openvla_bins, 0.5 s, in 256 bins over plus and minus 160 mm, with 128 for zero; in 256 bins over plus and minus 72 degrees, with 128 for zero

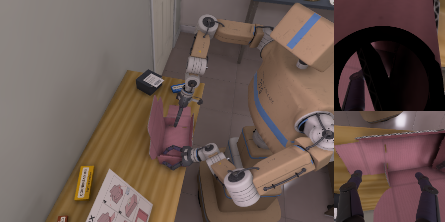R 59 21 1246, -23 69 68, -23 65 -73, 126, tips 0 -73 146, 0 70 147. L -6 223 1153, -84 19 51, -6 90 -43, 31, tips 0 22 146, 0 -25 146. Base. Camera 1067, 1 -64 -77

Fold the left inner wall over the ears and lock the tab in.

132 106 140 92 185 140 254 128 129 128 128 128 128 128 128 128 128 128 128 32 128 128 128 128 128 128 128 128 128
